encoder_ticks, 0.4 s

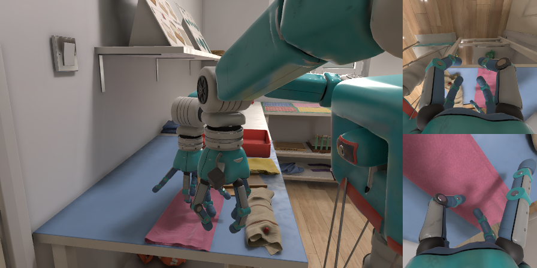R joints 104 19 -91 67 105 -76 -20, 514 13 49, 0 1 -100, 7 100 1, 24, tips 0 -20 121, 93 0 112, 0 18 120, -93 0 112. L joints 120 67 -108 116 -68 69 105, 424 225 121, -1 1 -100, 74 67 0, 43, tips 0 29 123, 28 0 123, 0 -28 123, -28 0 123. Torso joints 296. Base. Camera 405 646 371, 12 -96 -24, -99 -13 0
3236,2268,1010,2810,3248,1179,1821,24,0,-20,121,93,0,112,0,18,120,-93,0,112,3408,2808,819,3366,1273,2834,3245,43,0,29,123,28,0,123,0,-28,123,-28,0,123,296,0,0,2048

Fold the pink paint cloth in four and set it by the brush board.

3218,2260,1002,2808,3233,1193,1833,33,0,-24,123,96,0,108,0,24,123,-94,0,110,3408,2808,819,3366,1273,2834,3245,44,0,29,123,28,0,123,0,-29,123,-28,0,123,296,0,0,2048
